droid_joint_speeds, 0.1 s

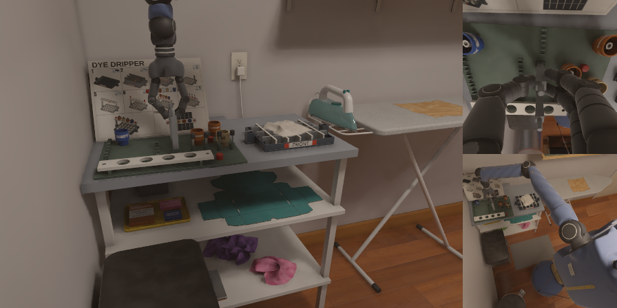R joints 44 89 -68 62 -68 10 -107, 434 -1040 124, -1 1 -100, -99 14 1, 11, tips 0 -17 176, 15 16 178, -15 16 178. Torso joints 922. Base. Camera 619 -34 402, -34 -86 -39, -93 37 0

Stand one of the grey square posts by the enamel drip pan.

[0.04, 0.05, 0.04, 0.05, -0.08, -0.02, 0.00, 1.00, 0.000, 0.000, 0.000, 0.000, 0.000, 0.000, 0.000, 0.000, 0.000, 0.000, 0.000, 0.000, 0.00]
